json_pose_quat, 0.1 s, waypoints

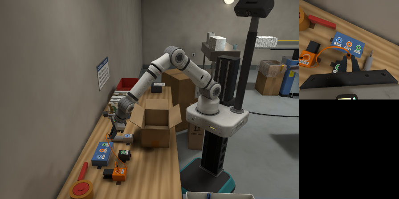R 704 -225 153, 26 -33 -91, -37 -90 22, 13. Base. Camera 1218 620 841, -63 -65 -43, -72 70 -1
{"arm": {"position": [0.704, -0.225, 0.153], "rotation": [0.144, 0.962, -0.171, 0.160], "gripper": 0.013}, "base": [0.000, 0.000, 0.000]}

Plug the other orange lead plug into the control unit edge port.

{"arm": {"position": [0.724, -0.241, 0.145], "rotation": [0.139, 0.942, -0.219, 0.215], "gripper": 0.000}}
